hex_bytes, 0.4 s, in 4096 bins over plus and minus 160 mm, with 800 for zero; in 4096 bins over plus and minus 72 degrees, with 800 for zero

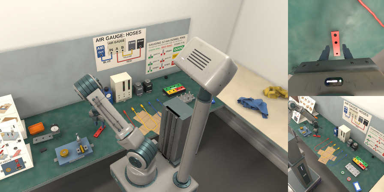R -267 1051 966, 0 100 0, 92 0 -39, 42. Base. Camera 1908, 2 63 77, 100 -3 0

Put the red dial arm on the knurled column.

80D80484F7FE8058079DF800800800
